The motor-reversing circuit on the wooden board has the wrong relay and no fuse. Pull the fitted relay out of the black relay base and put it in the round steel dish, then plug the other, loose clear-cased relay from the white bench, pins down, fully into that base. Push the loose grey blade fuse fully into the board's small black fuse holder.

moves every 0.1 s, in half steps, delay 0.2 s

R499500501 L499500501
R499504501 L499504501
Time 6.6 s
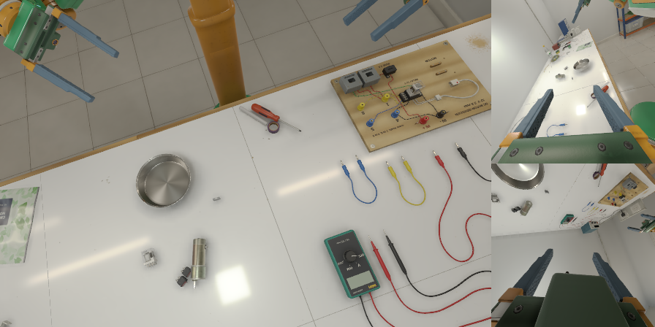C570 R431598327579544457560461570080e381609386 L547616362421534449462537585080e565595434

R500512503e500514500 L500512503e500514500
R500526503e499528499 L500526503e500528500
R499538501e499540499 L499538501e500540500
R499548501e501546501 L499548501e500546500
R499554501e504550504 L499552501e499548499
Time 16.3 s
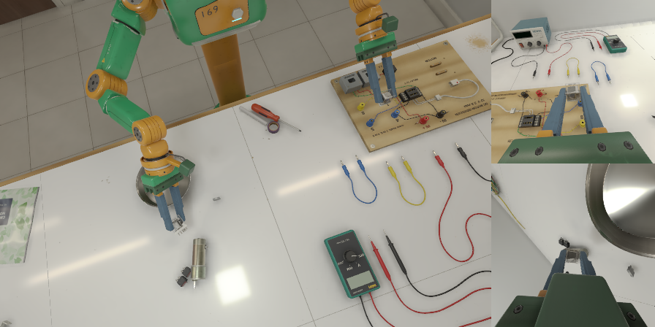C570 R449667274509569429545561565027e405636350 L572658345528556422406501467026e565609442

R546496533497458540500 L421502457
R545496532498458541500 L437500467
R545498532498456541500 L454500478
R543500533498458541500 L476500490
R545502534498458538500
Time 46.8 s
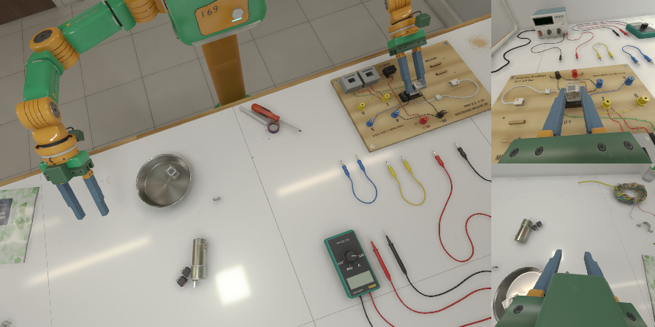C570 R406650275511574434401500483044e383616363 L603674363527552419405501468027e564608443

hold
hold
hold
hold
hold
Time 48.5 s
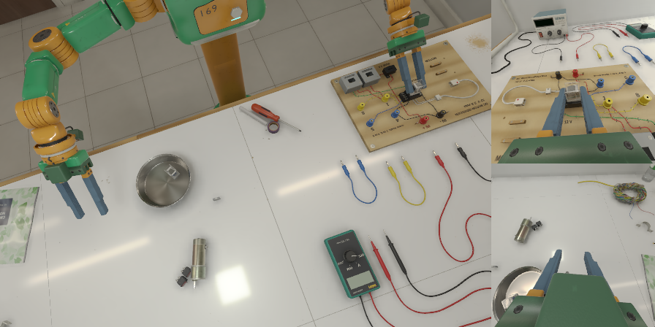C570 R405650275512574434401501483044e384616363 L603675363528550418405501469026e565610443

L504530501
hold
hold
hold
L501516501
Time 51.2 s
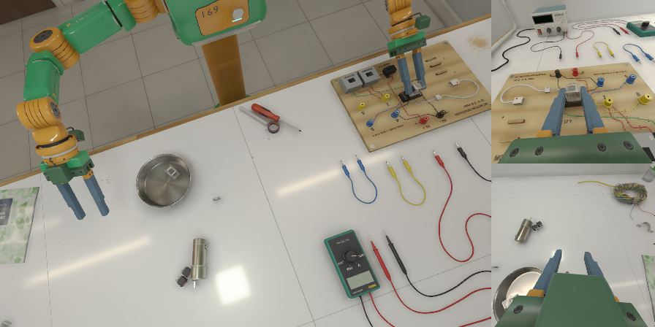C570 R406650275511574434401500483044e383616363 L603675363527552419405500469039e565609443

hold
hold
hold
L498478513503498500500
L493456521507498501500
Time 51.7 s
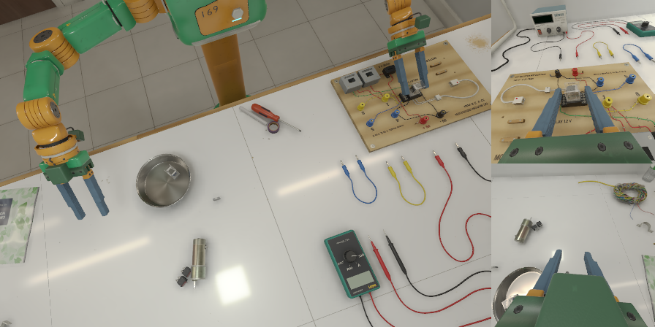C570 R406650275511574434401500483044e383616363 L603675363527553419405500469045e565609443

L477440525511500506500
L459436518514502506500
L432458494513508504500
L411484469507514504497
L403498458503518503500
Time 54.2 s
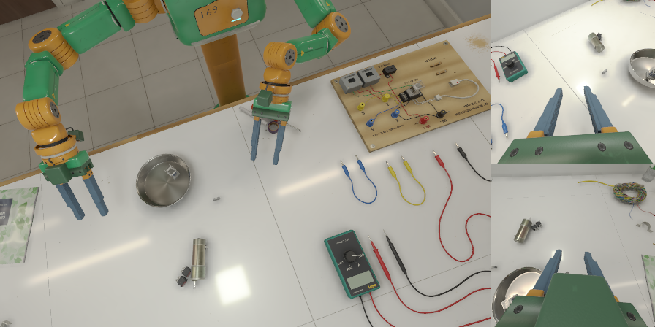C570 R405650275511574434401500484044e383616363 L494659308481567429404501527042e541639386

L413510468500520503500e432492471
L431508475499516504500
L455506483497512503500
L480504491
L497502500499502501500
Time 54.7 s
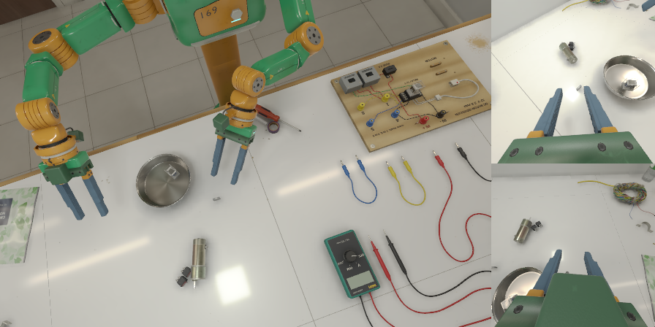C570 R405650275511574434401501484044e383616363 L471662299468567433410501544042e524636377

hold
hold
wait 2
L503500503
hold
L503500503
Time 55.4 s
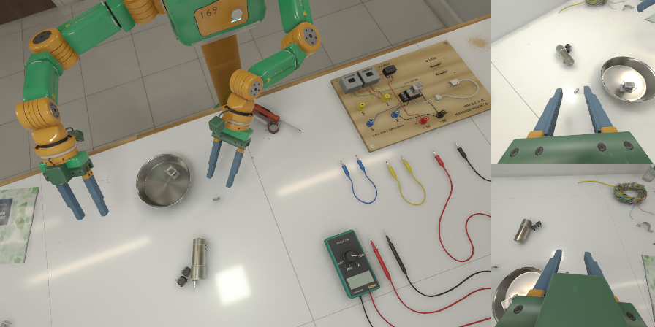C570 R406650275512574434401501483044e383616363 L470663298467567433411501545042e522636376

L503500503
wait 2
R501504504 L501504504
R501516504e503518497 L501516504e497516500
R501528501e503532497 L501530501e496532499
R501534501e503538497 L501534501e496536499
R501526501e503530497 L501526501e499528499
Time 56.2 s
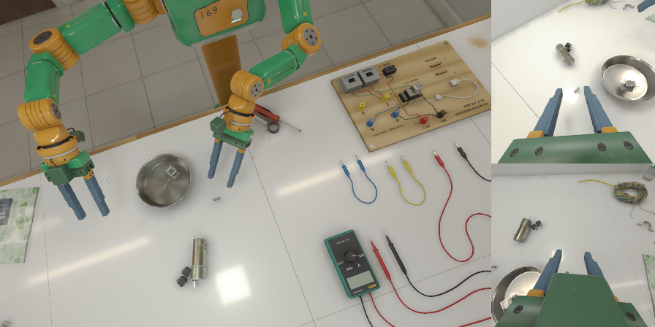C570 R406651275512574434401501483044e383618364 L470664298467567433411501545042e522637376

L501512504
hold
hold
hold
hold
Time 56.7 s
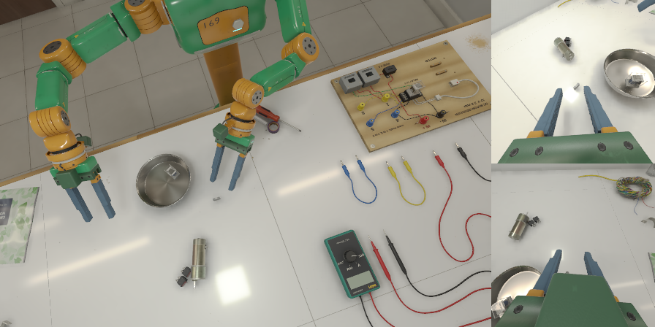C570 R405657275512574434401501483044e383623363 L470670298467567433411501545042e523643376

L493516496500502500497
L486532489
L485540484501502501500
L485540481500502503500e472492494
L487534481e473486493
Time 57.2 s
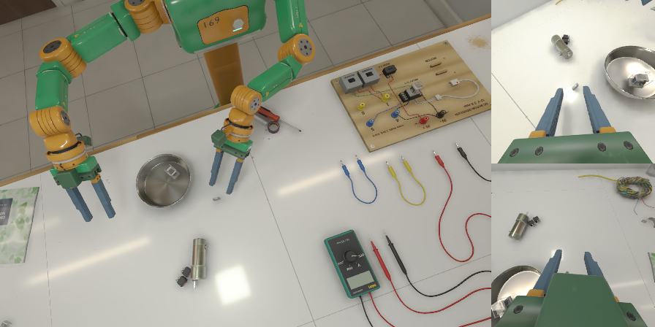C570 R405657275511574434401500483044e383623363 L468675296466567434411501546039e520644376

L492524486e475486494
L496510493500500500497
hold
hold
hold
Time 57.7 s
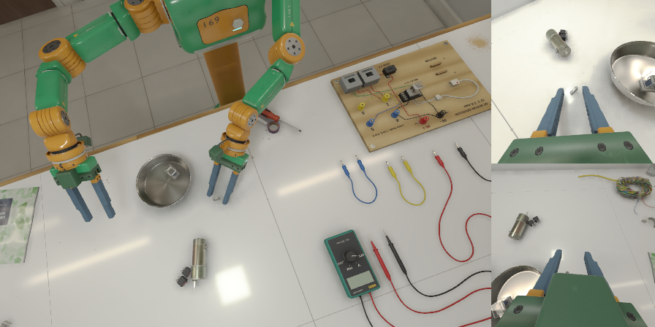C570 R405657275511574434401501483044e383623363 L465682292465567435412499547036e514641375

hold
L501500504
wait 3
L500498506500500500464
hold
L501500504
hold
hold
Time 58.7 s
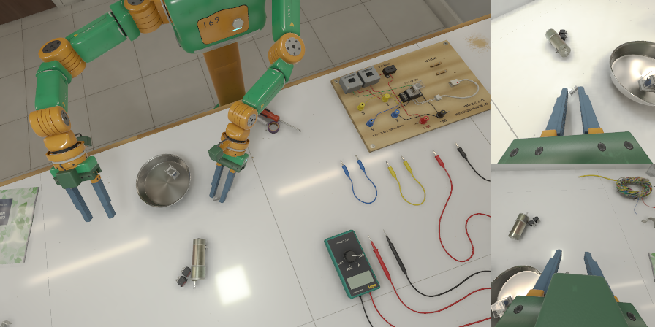C570 R405657275512574434401501483044e383623363 L465682292465567435412500547009e514641375

hold
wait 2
L501500504500500500510
L501500504500500500508
hold
hold
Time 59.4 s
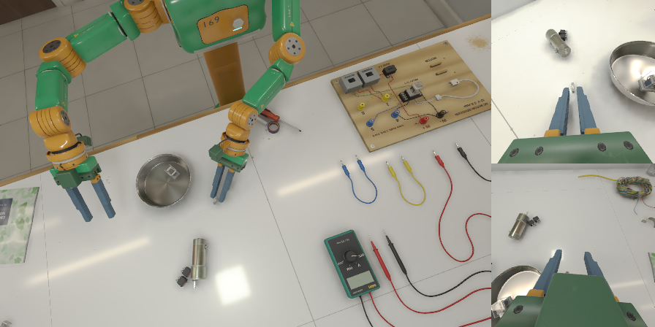C570 R405657275512574434401501483044e383623363 L465682292465567435412500547014e514641375

hold
hold
hold
L500500500
L499500499
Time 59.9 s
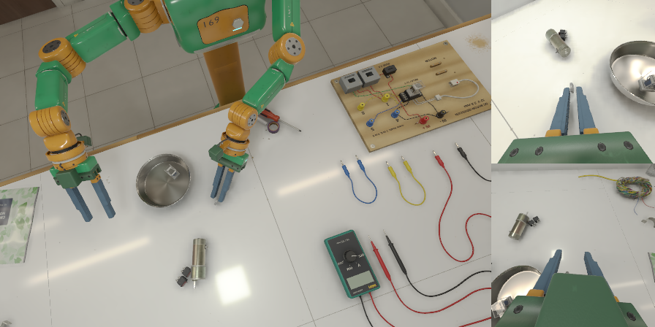C570 R405657275512574434401501483044e383623363 L465682292465567435412500547012e514641375

L499498499
L497496497e489486497
hold
hold
hold
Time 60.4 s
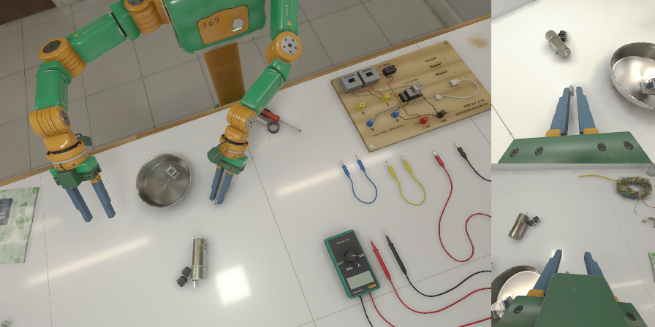C570 R405657275511574434401500483044e383623363 L464682290465567435412500547012e512640374

hold
L501500504500500500488
hold
hold
hold
hold
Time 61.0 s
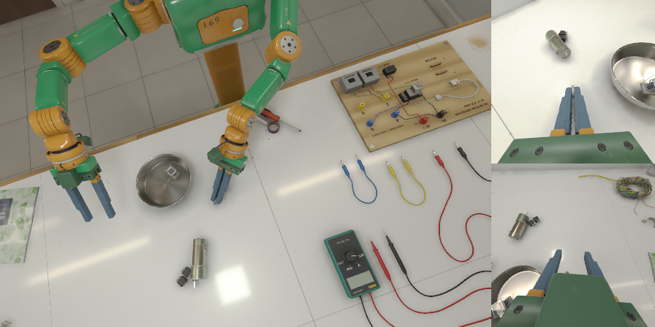C570 R405657275512574434401501483044e383623363 L464682290465567435412500547004e512639374

hold
L501498504499500501510
L501498504499500501508
hold
hold
hold
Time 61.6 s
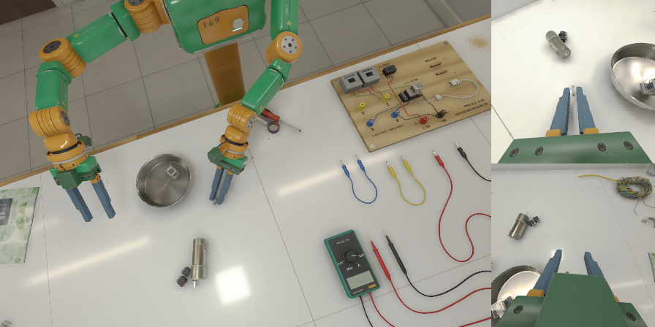C570 R405657275512574434401501483044e383623363 L464682290464567434412499547012e512640374

hold
hold
hold
hold
hold
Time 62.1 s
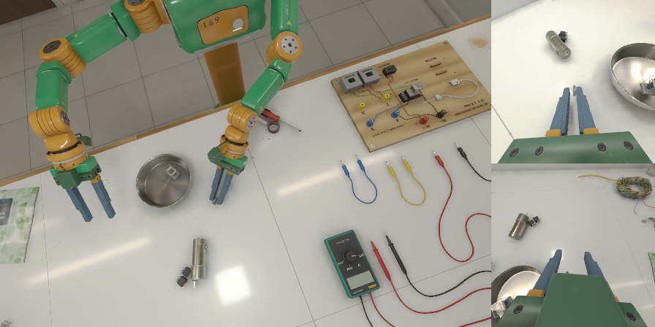C570 R405657275511574434401501483044e383623363 L464682290464567434412499547012e512640374

L500498503
L500498500
L499498499
L499498499
hold
hold
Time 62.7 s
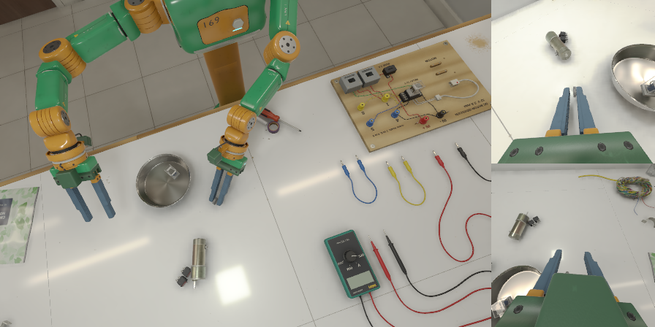C570 R405657275511574434401500483044e383623363 L464682290464567435412499547012e510639374

hold
L503498506500500500488
hold
hold
hold
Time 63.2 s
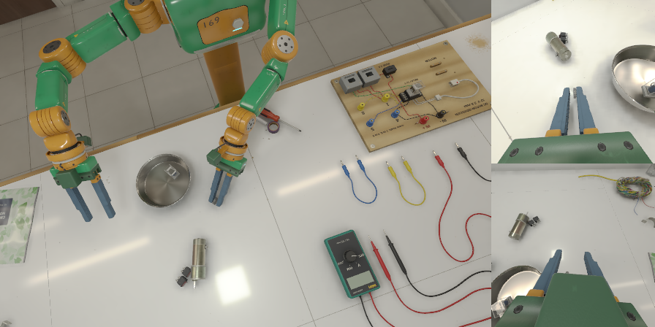C570 R405657275511574434401501483044e383623363 L464682289464567435412499547006e510639374

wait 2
L503478511
L508454517500498500500
L524438530506492500500
L541434541510484502500
L562448554517472503500
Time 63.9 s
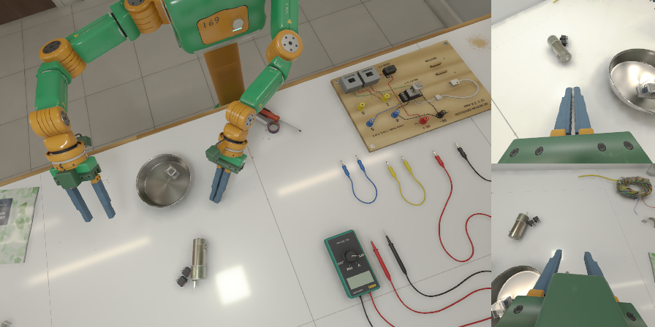C570 R405657275512574434401501483044e383623363 L464677290465567434412499547004e513637374

L578466563524462505500
L588482568528456503500
L591490570530452502500
L593494572528450500500
L594494573525448500500
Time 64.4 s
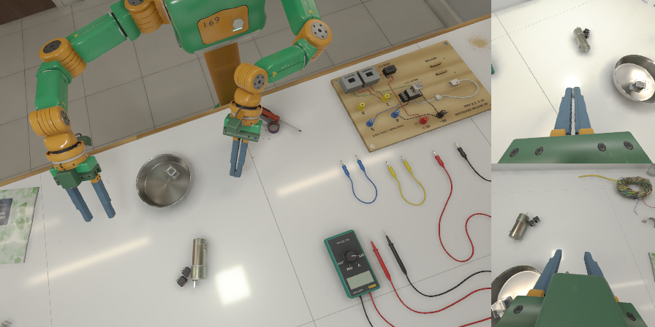C570 R406657275512574434401501483044e383623363 L482665304481577439402491519004e530633375

L594494573524446499500
L595494572523446497500e537472517
L595494572518446496500e541460522
Re503498500 L594496573517444495500e541454527
L594498576516444493500e539452532
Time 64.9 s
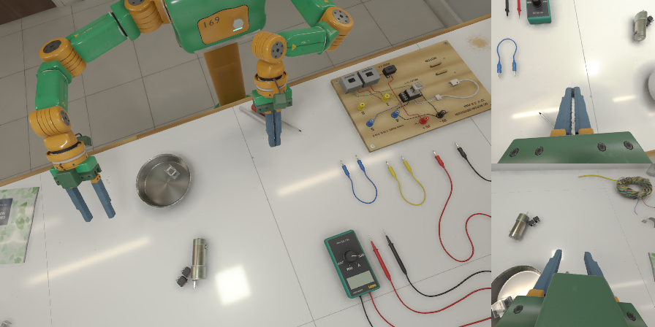C570 R406657275512574434401501483044e383623363 L507663323506588454405491470004e541629380

L594498576511444492500e539456537
L594500573510444490500e531456537
L592502575509442489500e528458540
L592504575506442486500e526466541
L592504575503444483500e521466541
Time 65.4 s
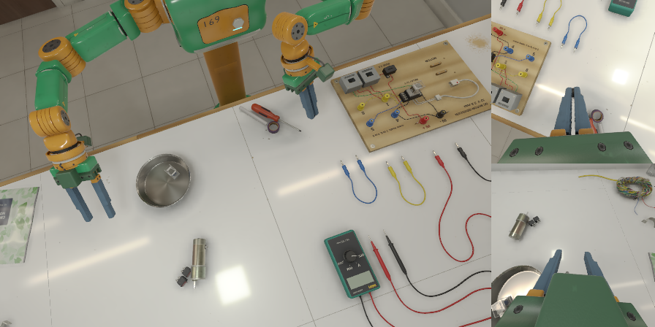C570 R406657275512574434401501483044e383623363 L532662342532591473432502427004e553617390

L592502575502446482500e519470543
L591500576500446480500e516474543
L591500576497446477500e512474541
L591498573495448474500e512484538
L591494573493450473500e517502537
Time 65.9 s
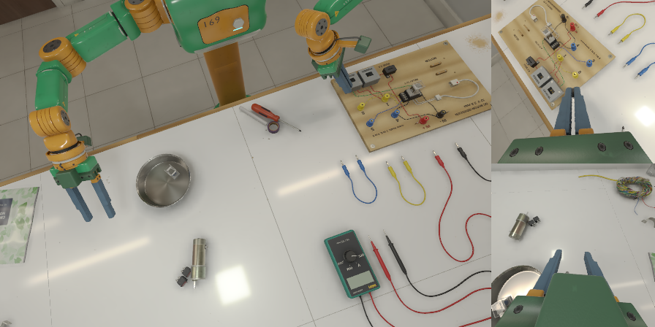C570 R406657275512574434401501483044e383623363 L557663362553584496477510403004e560609403

L588496573493452473500e517514534
L577512565493458473500
L560532550495466477500
L535540530496480487500
L513540513499492496500
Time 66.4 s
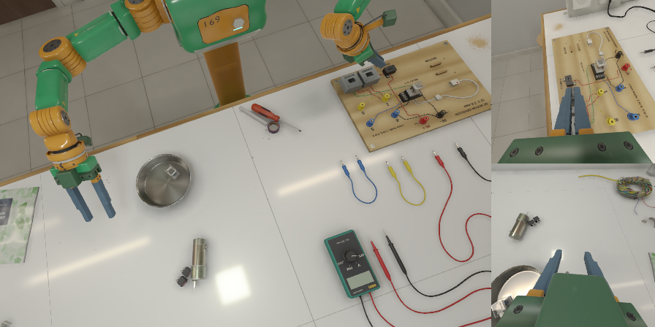C570 R406657275512574434401501483044e383623363 L581663380569570518523503403004e564610414

R500500503 L501524504
L500508503
hold
hold
hold
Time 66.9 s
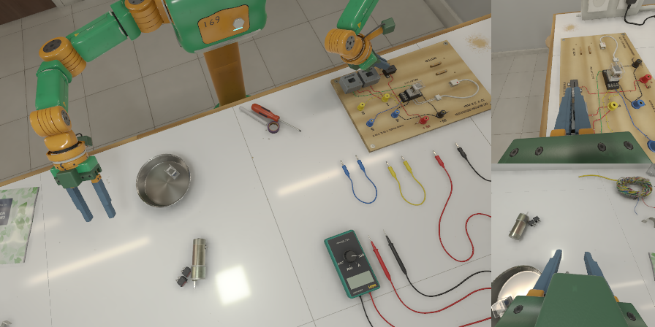C570 R406657275511574434401500483044e383623364 L585671384571567524532500405004e565614414

hold
hold
L500500500
hold
L500502500
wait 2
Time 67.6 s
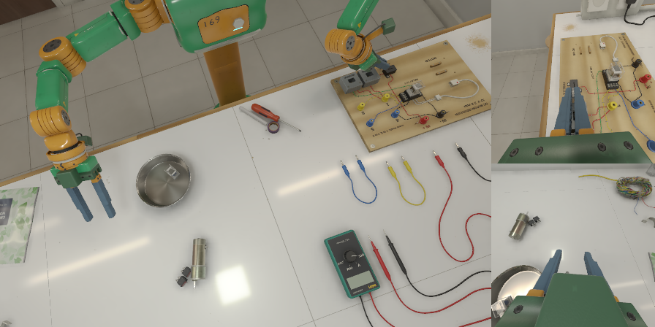C570 R406657275511574434401500483044e383623363 L585671384571567524532500405004e565614413

L515500507503500492500
L530502510504502484500
L534504512506502483500
L531504512504502484500
L518500507502502490500
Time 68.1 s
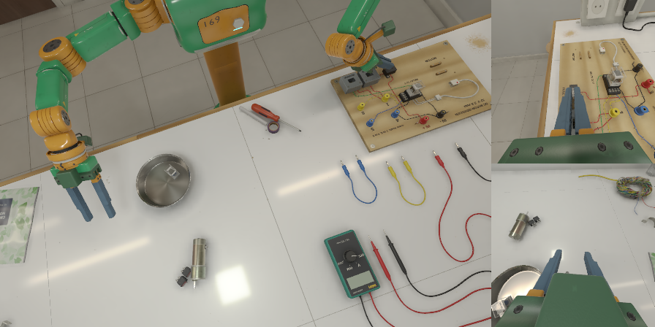C570 R406657275512574434401500483044e383623363 L589672385576561525531500405004e565615413

hold
hold
hold
L506504503
L510506504
L508506506
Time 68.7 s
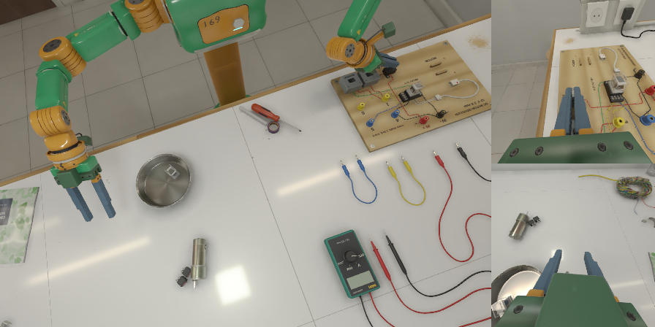C570 R406657275511574434401500483044e383623364 L593672386579556525530499405004e565616413

L506506506
hold
hold
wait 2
L499504501
L497506503
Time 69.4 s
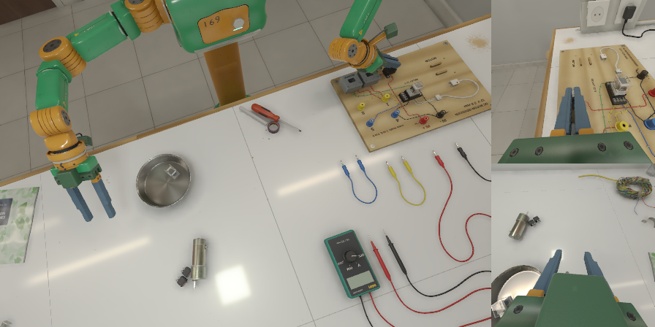C570 R406657275511574434401500483044e383623363 L594673386579556525530499405004e565617414

L500506503
L500500503
hold
hold
hold
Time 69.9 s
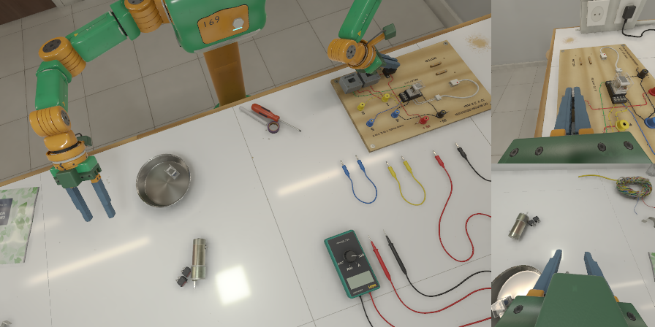C570 R406657275511574434401501483044e383623363 L594674386579556525530499405004e565617414

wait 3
L499502501
L494502500
L500500503
hold
L503500503
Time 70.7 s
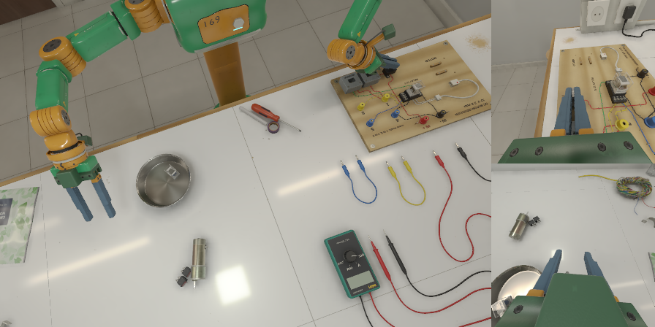C570 R406657275511574434401500483044e383623364 L594674386579555525530499405004e565617413

hold
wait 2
L497500500
L493500499
L492500500
L492502500
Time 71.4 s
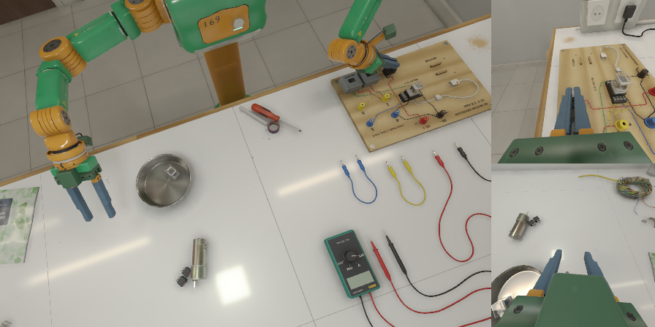C570 R406657275511574434401500483044e383623363 L594674386579556525530499405004e565617414

L494502500
L494502500
hold
L496502501
hold
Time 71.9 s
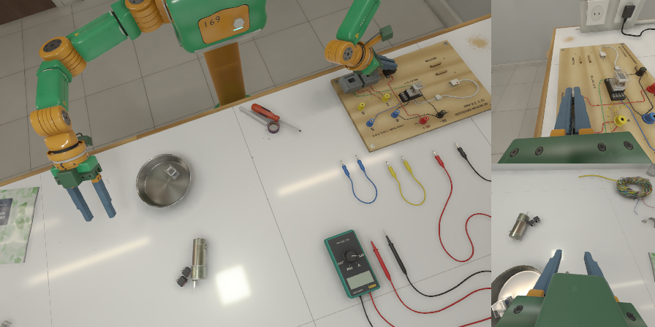C570 R406657275511574434401500483044e383623363 L592674385579555525530499405004e565617412

hold
L499504501498500510500
L500504503496500516500
L500506503494500517500
L501506501494500517500
L501506501496502513500
hold
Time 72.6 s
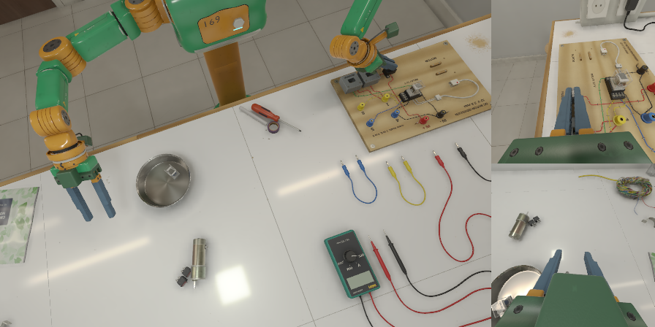C570 R406657275511574434401500483044e383623364 L592674386574562524531499405004e566617416

hold
L500508500500500506500
L501510501499500507500
L501512501497500508500
L501512501
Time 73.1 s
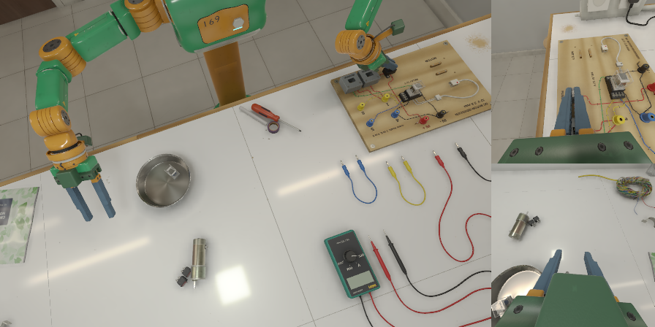C570 R406657275512574434401501483044e383623363 L593674386571567523531500405004e566617418

hold
L501510501499502504500
hold
hold
L501510501
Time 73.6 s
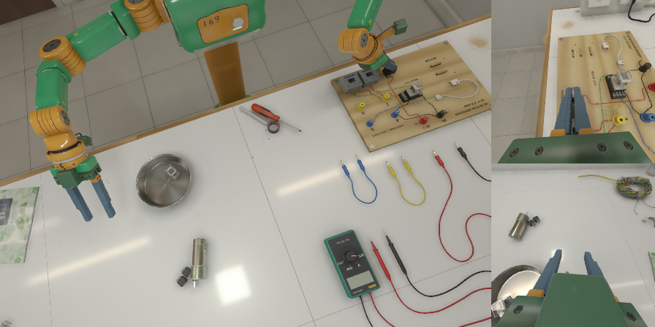C570 R405657275512574434401501483044e383623363 L593675386569569522531500405004e566617419

L504514501
L504516501
L504518501
hold
L504520501
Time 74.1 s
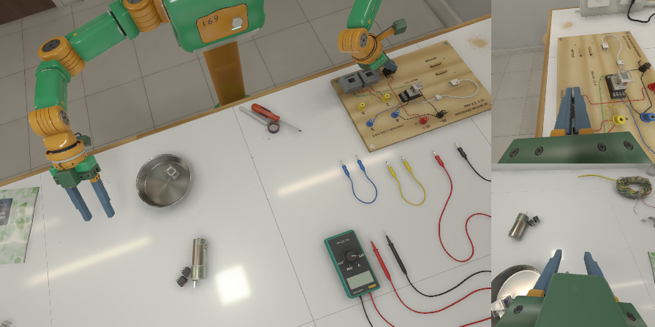C570 R405657275512574434401501483044e383623363 L593675386570569522530499405004e566617419

hold
hold
L504512501
L503506503
L503502503
L503498503
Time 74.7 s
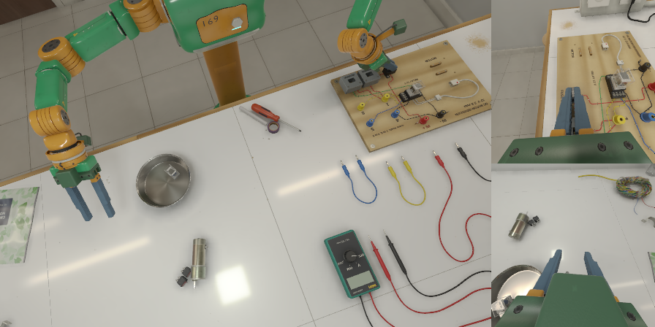C570 R405657275512574434401501483044e383623363 L593675386569569522530500405004e566617419

hold
L503498503
hold
hold
L500500503500500500500
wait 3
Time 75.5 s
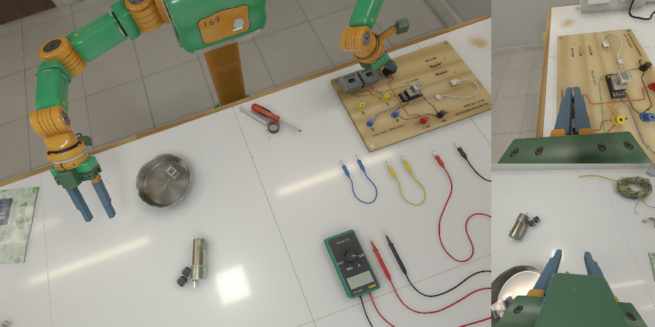C570 R406657275511574434401500483044e383623364 L593675386568571522531500405004e567617420

L500500503500500500518
hold
hold
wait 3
L496480501
L490460498
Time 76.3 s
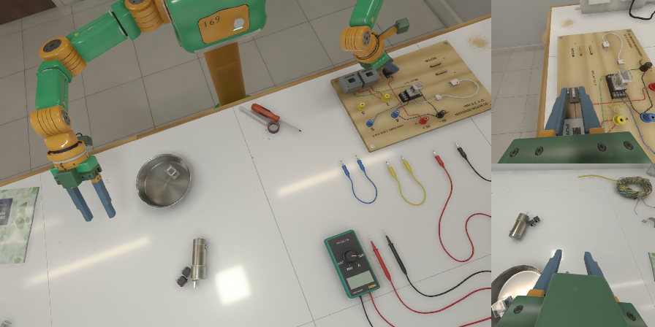C570 R406657275511574434401500483044e383623363 L593675386568570522531500405022e567617420

L480442494
L473430493
L470424493
L469426494e485452484
L475442494e482450487
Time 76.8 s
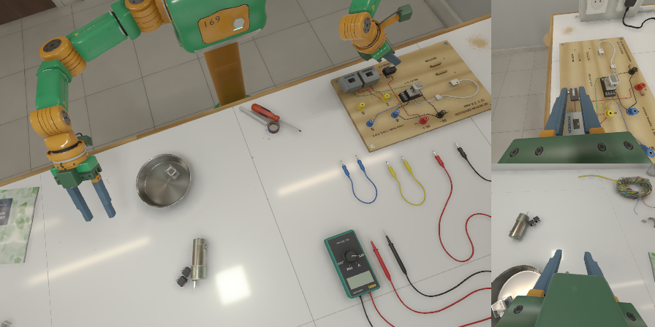C570 R406657275511574434401500483044e383623363 L589663384567571521530500405022e566613420

L483460497e485462490
L492480500e492480494
L499494501500500500500
hold
hold
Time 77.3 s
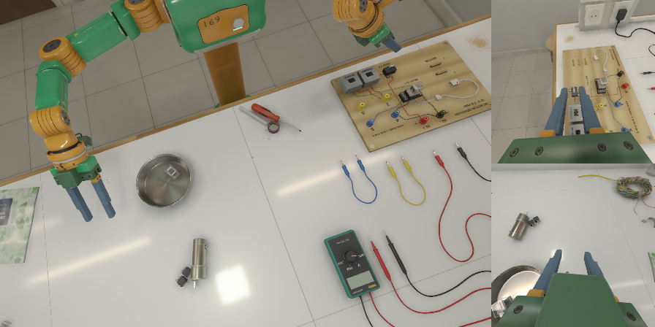C570 R406657275511574434401500483044e383623363 L583649383568570522531500405022e562603417

hold
hold
hold
hold
hold
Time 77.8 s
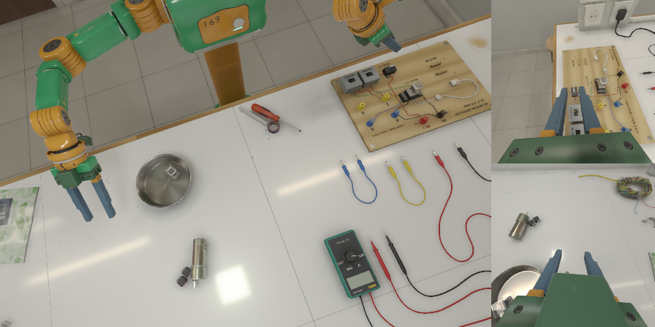C570 R406657275511574434401500483044e383623363 L583649383568570522531500405022e562603417

hold
hold
hold
hold
hold
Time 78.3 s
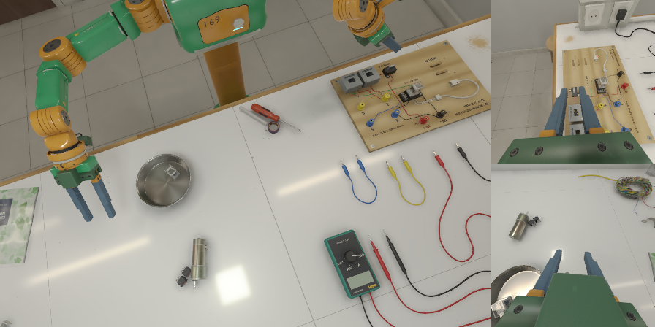C570 R406657275511574434401500483044e383623363 L583649383568570522531500405022e562603417

done
